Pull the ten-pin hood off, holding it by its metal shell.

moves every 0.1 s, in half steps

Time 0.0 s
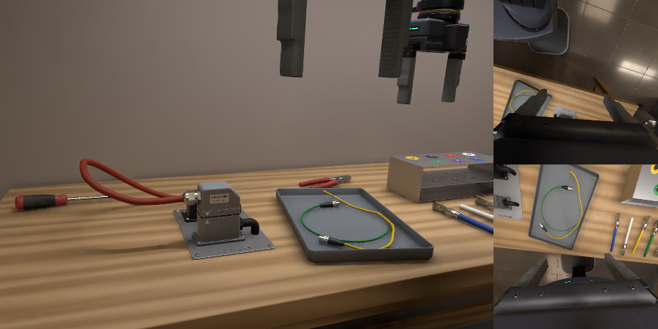C515 R578515419500600500587500550110e653449396 L522503341500600500413500450110e568446278

R502498499 L502498499
L502500506498504501500
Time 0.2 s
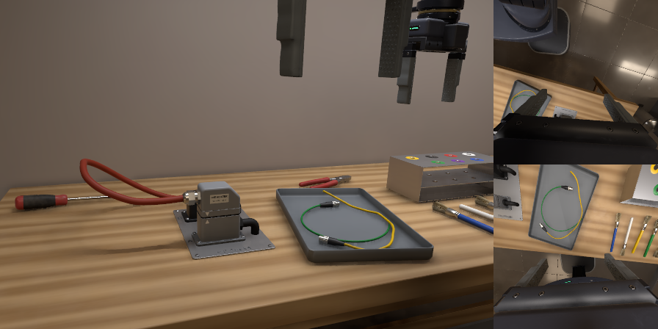C515 R578515419500600500587500550110e653449396 L522503342500600500413500450110e568446278

L500504517495510503496
L498512540487522506500
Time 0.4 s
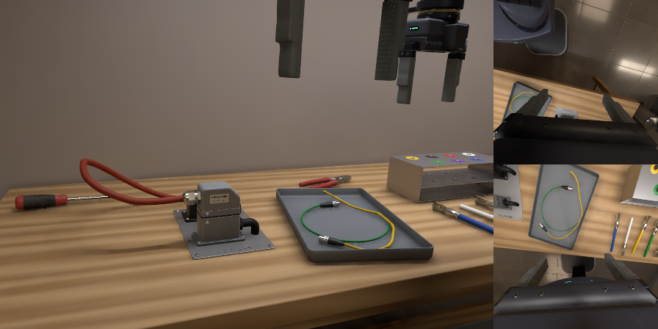C515 R578515419500600500587500550110e653449396 L522504344498600497411497455106e567446280

L495520564480536506497
R503500501 L493524578477542509500
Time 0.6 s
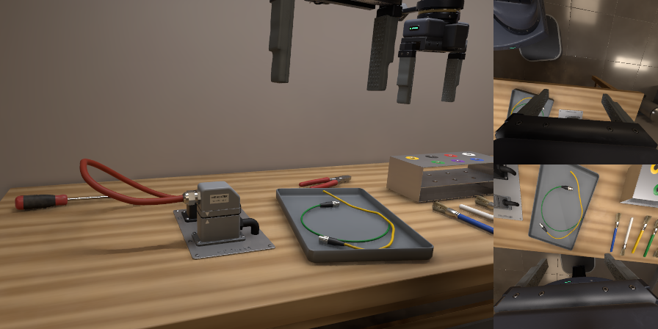C515 R578515419500600500587500550110e653449396 L521506352495599489405492469103e561445287

L492524583475544510500
L492524583476544511500
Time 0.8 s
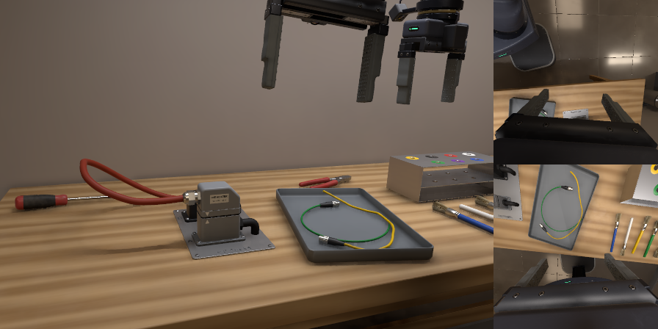C515 R578515419500600500587500550110e653449396 L520509362489598481402486486103e555444297

L491526582476546511495
L489526583475546510500
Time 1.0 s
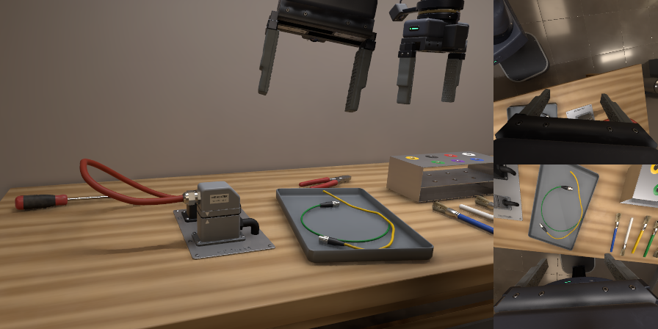C515 R579515419500600500587500550110e653449396 L518512371481595474402482505098e550445308

L489526583475546510497
L488528581476544511500
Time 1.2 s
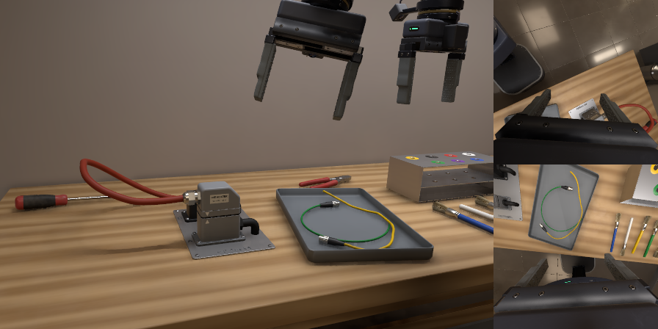C515 R578515419500600500587500550110e653449396 L517515380473591469405480524095e546447319

L488528581476544511497
L485530583476546511500
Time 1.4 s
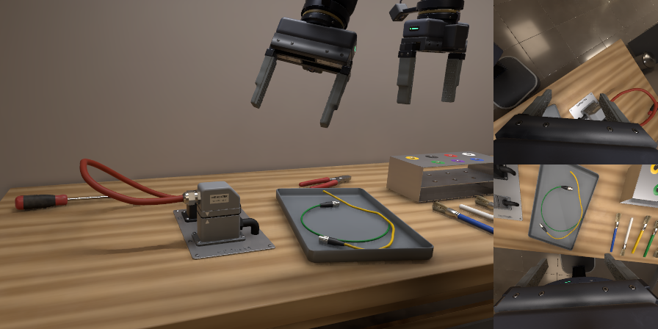C515 R579515419500600500587500550110e653449396 L515518389464587466411480541092e544451330

L484532582476544511497
L482534580475544510500
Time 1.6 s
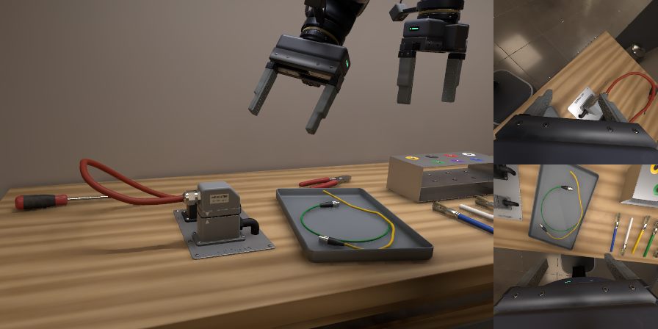C515 R579515419500600500587500550110e653449396 L513522398455582464420481557089e544455341

L481536579475546510497
L479540578476546511500
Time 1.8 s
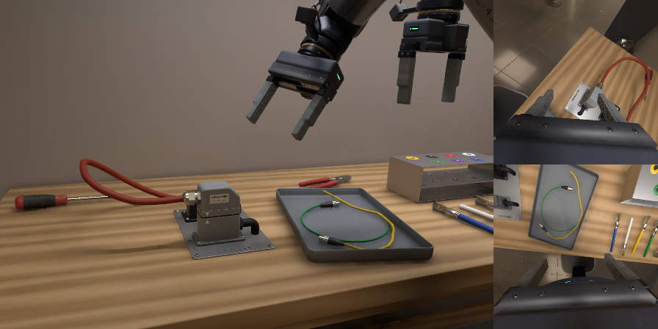C515 R579515419500600500587500550110e653449396 L510526407447577465432485572086e544459350

L476544578476546511500
L472550568478546510500
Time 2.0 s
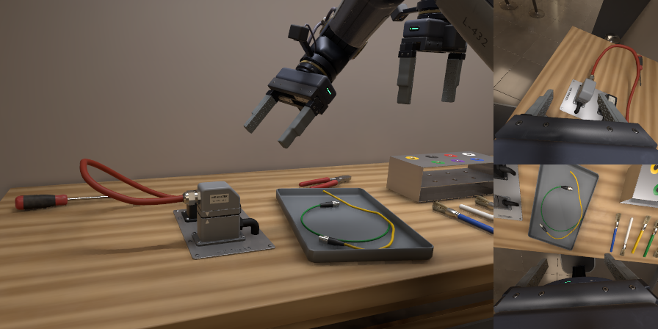C515 R579515419500600500587500550110e653449396 L508532416438572468446490583086e545465358

L468558556478544510496
L469552536481536508500
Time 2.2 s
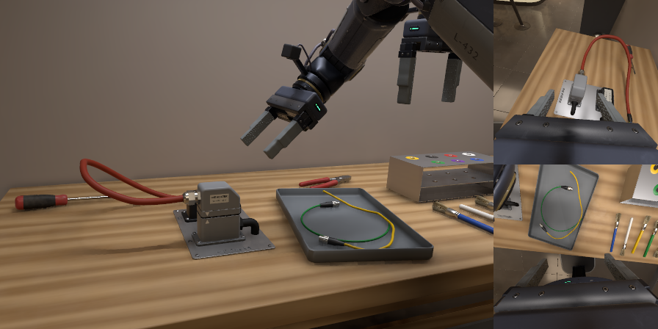C515 R579515419500600500587500550110e653449396 L504538421431567472460497592082e545469363

L477538516487526506500
L486520500493514505500
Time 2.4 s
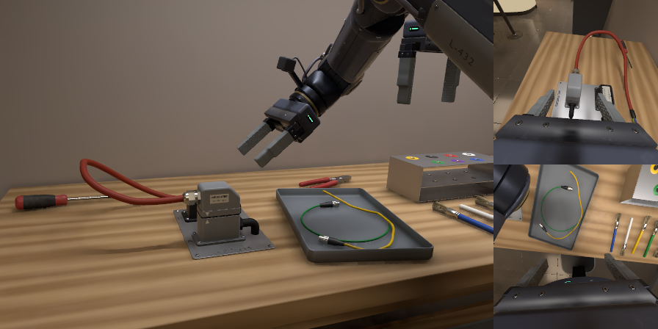C515 R579515419500600500587500550110e653449396 L502542423428564475467500595082e545472365

L495506496
L499500498
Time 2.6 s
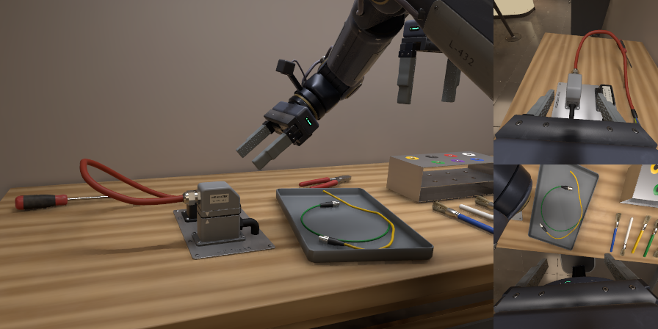C515 R579515419500600500587500550110e653449396 L501542423427564475468500595082e545472366

hold
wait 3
L502496496
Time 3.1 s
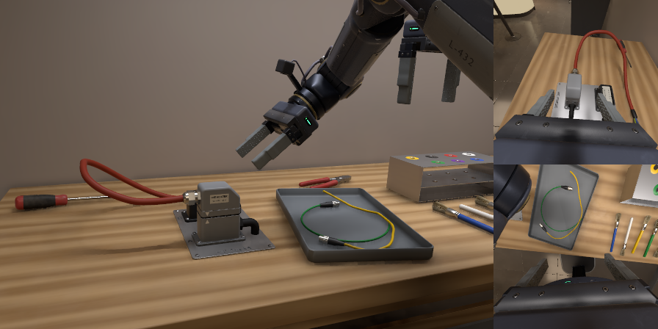C515 R579515419500600500587500550110e653449396 L501542423427564475468500595082e545472366

hold
hold
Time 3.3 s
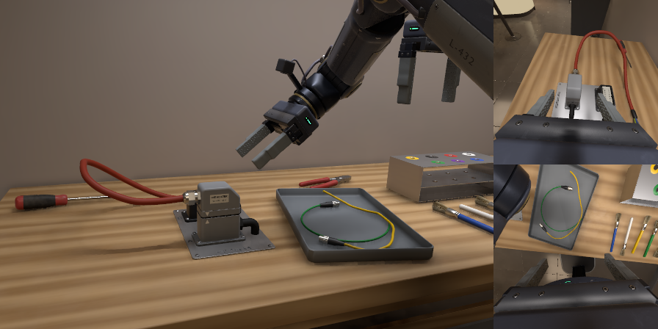C515 R579515419500600500587500550110e653449396 L501542422427564476468500595082e545472365

hold
L497504495
L487514492500500500492
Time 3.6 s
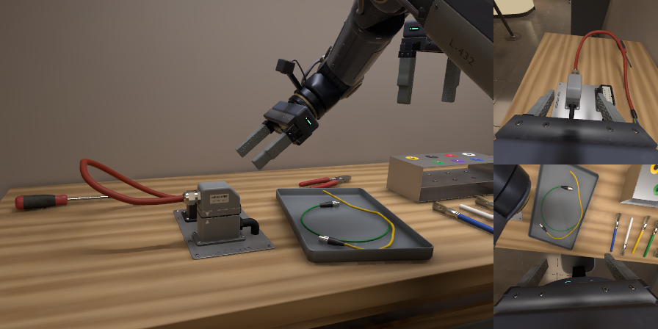C515 R579515419500600500587500550110e653449396 L501542422427564476468500595082e545472365

L474528487
L463538482500500500486
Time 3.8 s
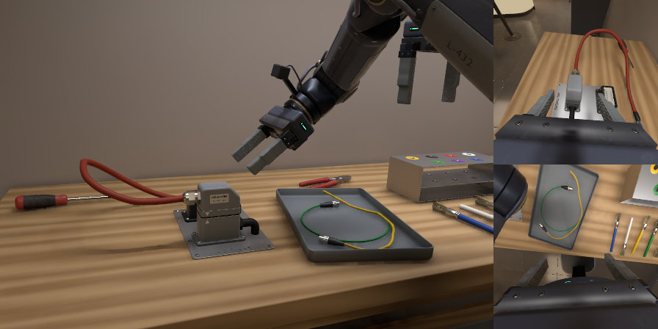C515 R579515419500600500587500550110e653449396 L498546421427564475468500595082e543473365

L458544481
L456544482500500500485e472522498
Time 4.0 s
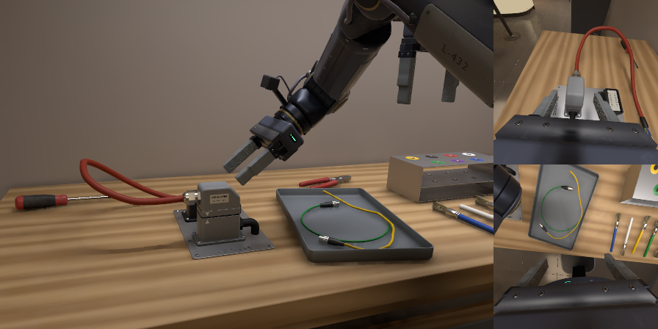C515 R579515419500600500587500550110e653449396 L494551419427564475468500595068e541474365

L456544482e469524497
L456540482
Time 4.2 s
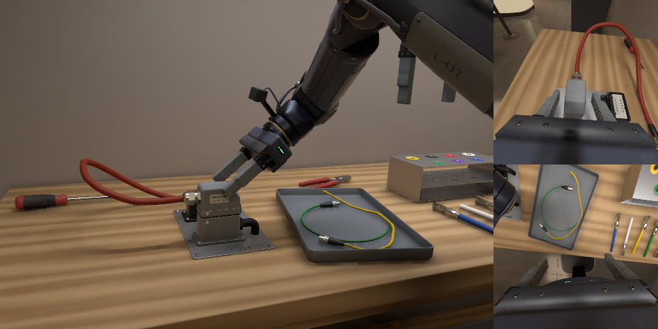C515 R579515419500600500587500550110e653449396 L489556417427564475468500595062e537477365

L468528486
L482516491
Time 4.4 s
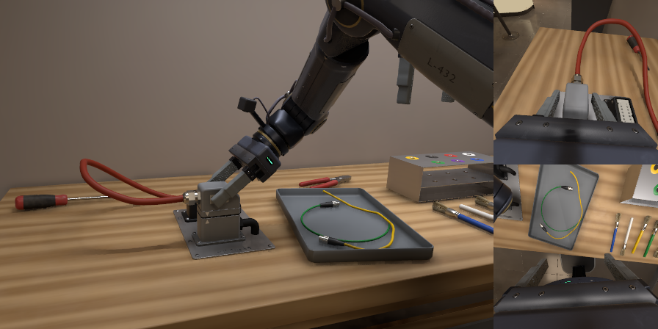C515 R578515419500600500587500550110e653449396 L484559416427564475468500595062e536479365

L492508496
L499500498500502500497
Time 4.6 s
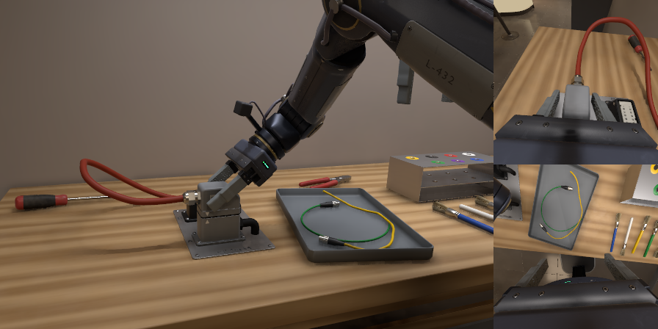C515 R579515419500600500587500550110e653449396 L483560415427564475468500595062e535479365

hold
hold
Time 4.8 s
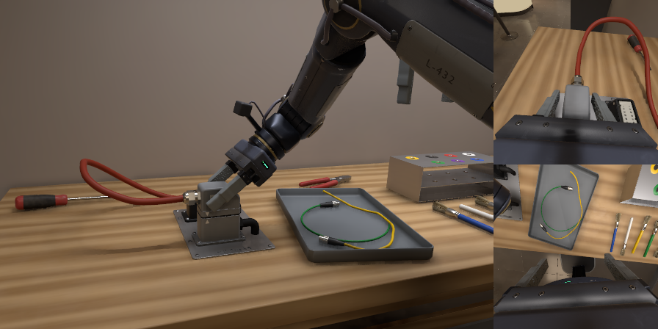C515 R579515419500600500587500550110e653449396 L483560415427564476469500595059e535479364

L503498501500500500460
L503498501500500500460
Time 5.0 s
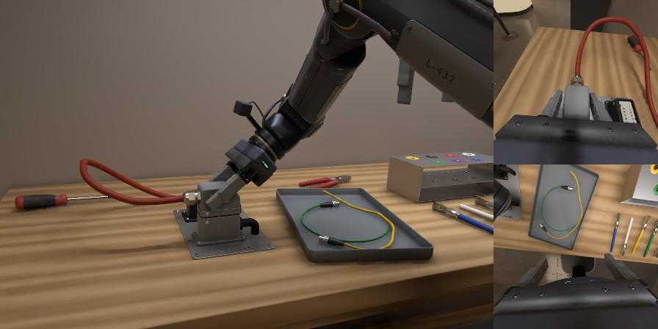C515 R579515419500600500587500550110e653449396 L483560415427564476469500595045e535479365

L502500499500500500460
L503500498500500500490
L503500498500500500490
L503500498500500500490
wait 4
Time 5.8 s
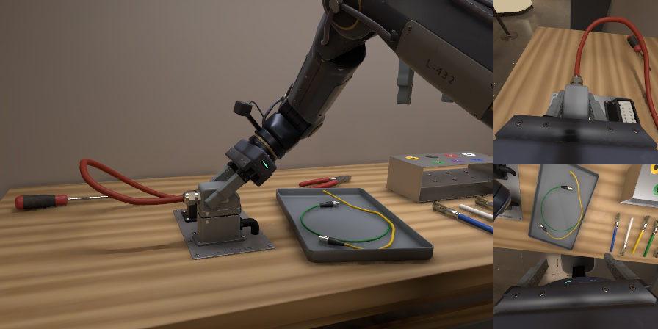C515 R579515419500600500587500550110e653449396 L483560415427564476469500595041e535479365

L501494497502500496500
L501488497503500493500
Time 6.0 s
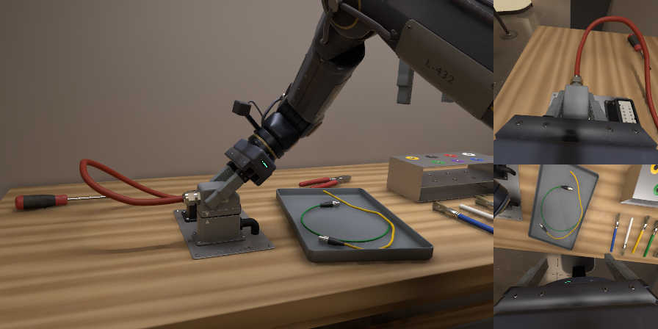C515 R578515419500600500587500550110e653449396 L483560415428565476469500595041e535479364

L503482498499500506500
L506476498497500514500
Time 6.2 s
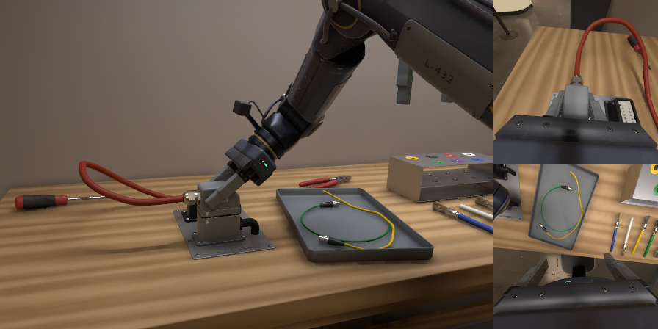C515 R578515419500600500587500550110e653449396 L483560415427564476469500595041e535479364

L503478498501500502500
R505498497 L499482496504500485500
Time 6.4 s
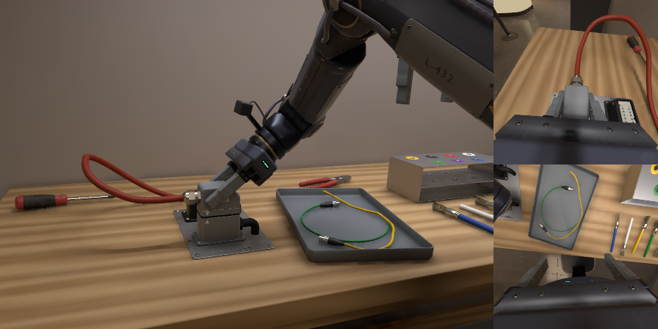C515 R578515419500600500587500550110e653449395 L483560415428565476469500595041e535479364

L502478496501500497500
L506474498495500518500
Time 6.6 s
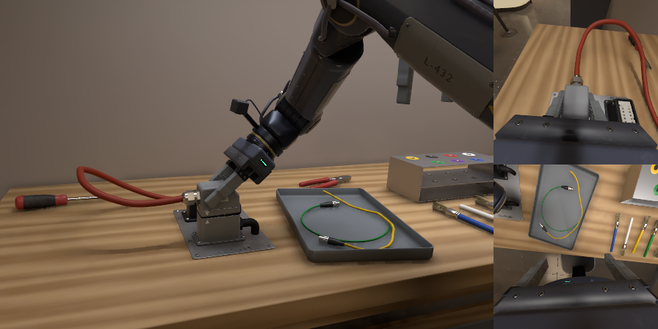C515 R578515419500600500587500550110e654449395 L483560415428565476469500595041e535478363

L504474499497500507500
L501478497504500488500
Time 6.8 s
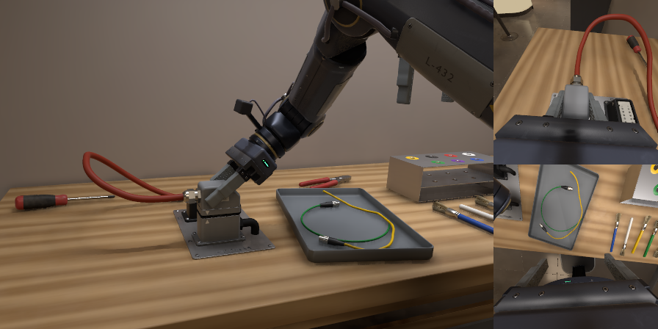C515 R578515419500600500587500550110e654449395 L483560415428565476469501595041e536478364

L502476496502500499500
L506470498495500518500
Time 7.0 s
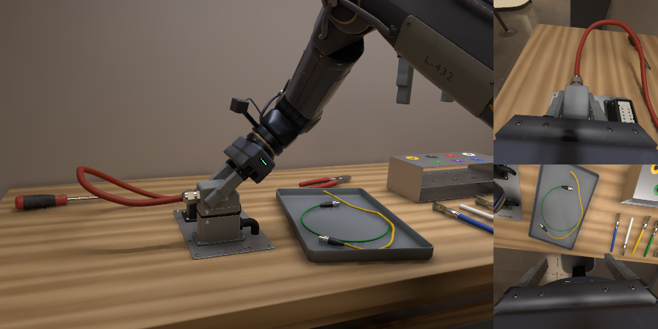C515 R578515419500600500587500550110e654449395 L483559415428565477469500595041e535478363

L504472499497500507500
L501476497504500488500
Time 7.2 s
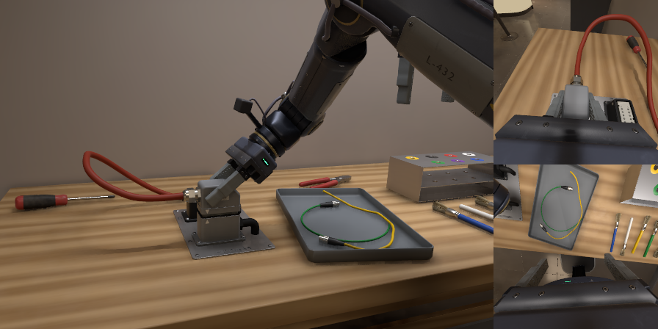C515 R578515419500600500587500550110e654449395 L483559415428566476469500595041e536478364

L502472496502500499500
L506468498495500518500
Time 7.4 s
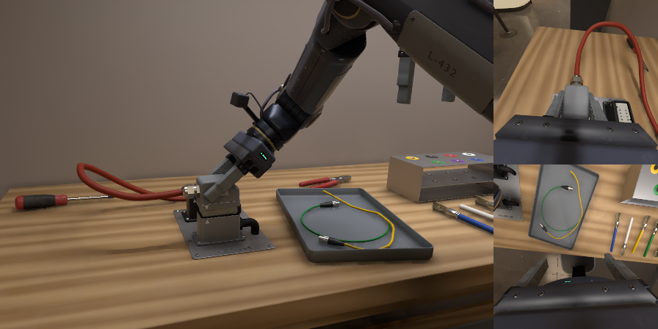C515 R579515419500600500587500550110e654448395 L483556415428565476469500595041e535476362

L507482500496500512500
L501494502501498497500
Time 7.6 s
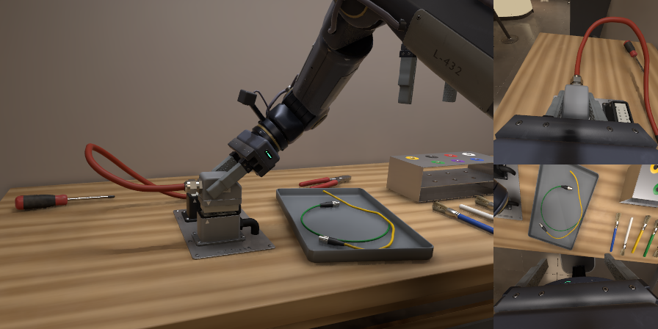C515 R579515419500600500587500550110e653448395 L484555415426563476469500595041e537476364

L497494499
hold
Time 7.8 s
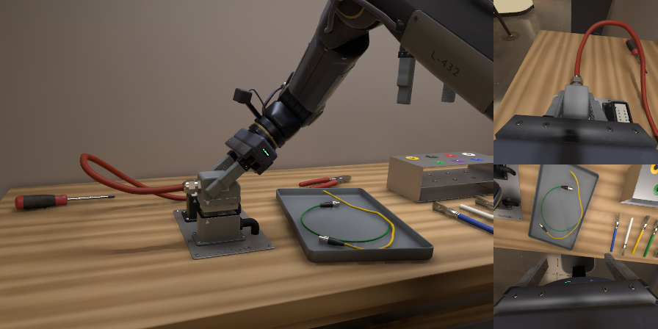C515 R579515419500600500587500550110e653449396 L483555415428565475468500595041e536476363

hold
hold
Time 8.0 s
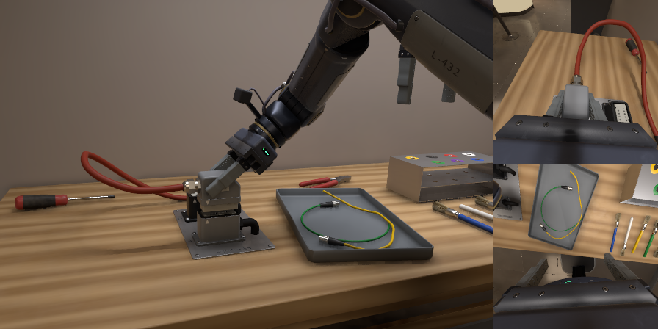C515 R579515419500600500587500550110e653449396 L483555415428564475468500595041e536476363

hold
L495490496502500499500
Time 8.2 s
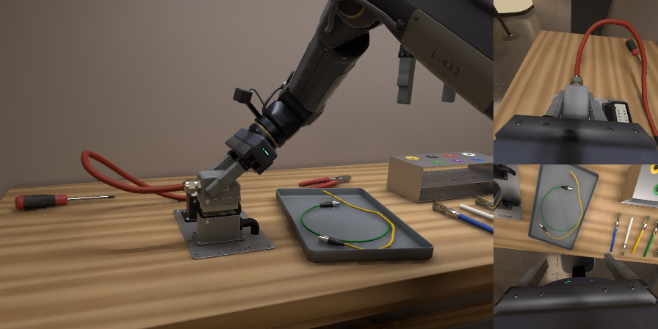C515 R579515419500600500587500550110e653449396 L483555415428565476468500595041e536476363

L483486493502500496500
L463488485504500492500
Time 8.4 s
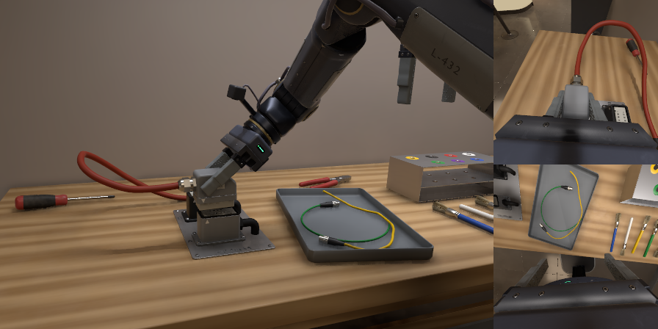C515 R579515419500600500587500550110e653449396 L481554414429567476468500595041e535476362

L446492481505500487500
L436500478506500484500
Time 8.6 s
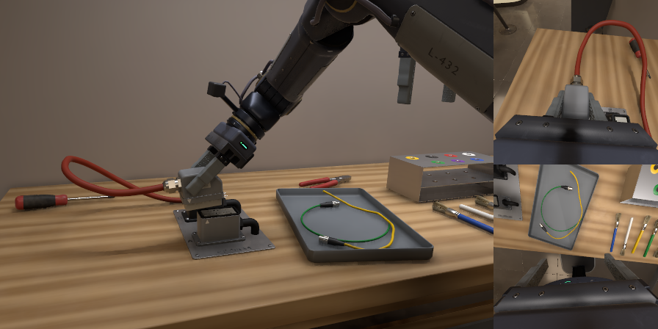C515 R579515419500600500587500550110e653449396 L474554412434572477468500595041e532475358

L439510479507500483500
L442522479507500483500e456526475
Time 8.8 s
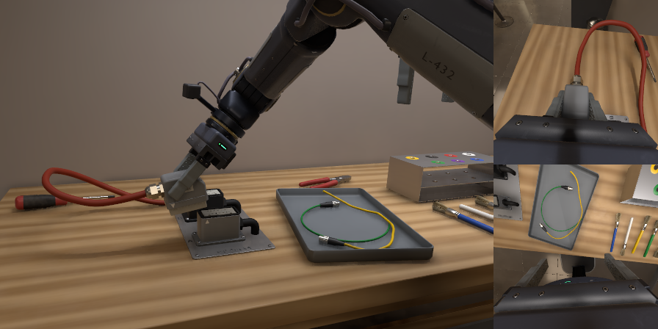C515 R579515419500600500587500550110e653449396 L467555410439577479468500595041e528477355

L448534480506500484500
L458548485507500485500
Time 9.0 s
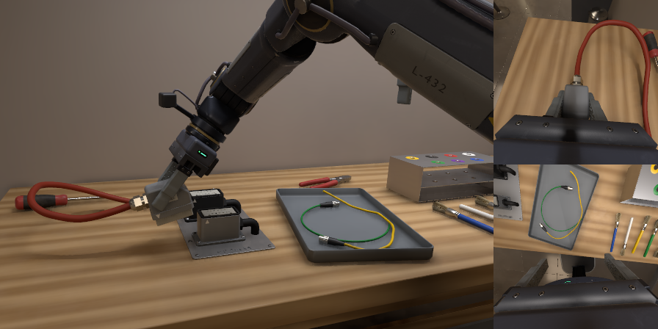C515 R579515419500600500587500550110e653449396 L461560408444581481468500595041e523480353

L472554490507500485500
L487542495505500489500
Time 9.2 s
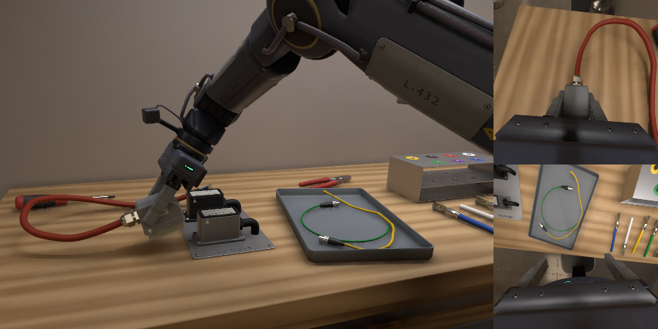C515 R578515419500600500587500550110e653449396 L458567407449584483468500595041e520484352

L498526497503500493500
L502516499
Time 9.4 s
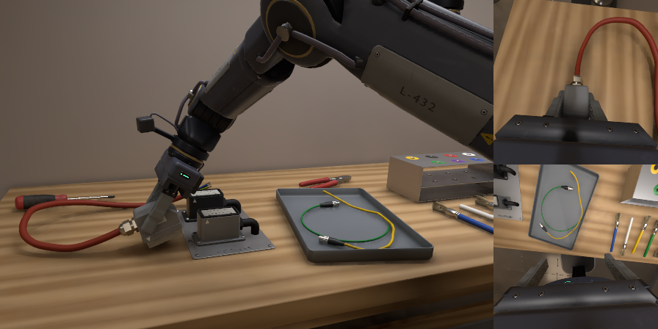C515 R578515419500600500587500550110e653449396 L458569407451586484468500595041e518486352

L504512499
L503506498
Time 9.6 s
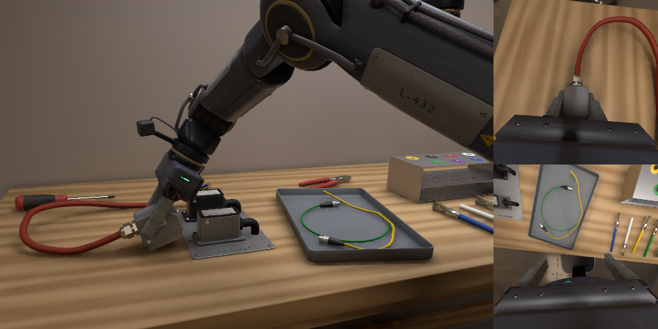C515 R579515419500600500587500550110e653449396 L458570407451586484468500595041e518487352

hold
hold
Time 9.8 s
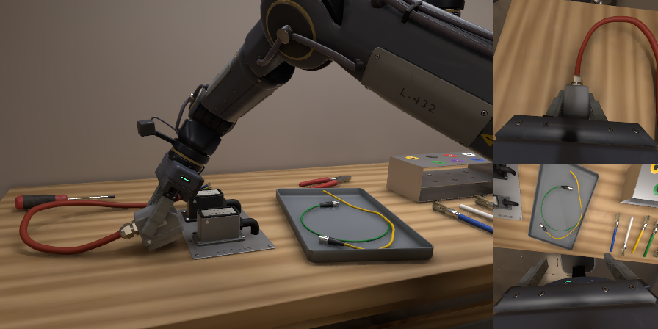C515 R579515419500600500587500550110e653449396 L458570407451585484468500595041e518487352

hold
hold
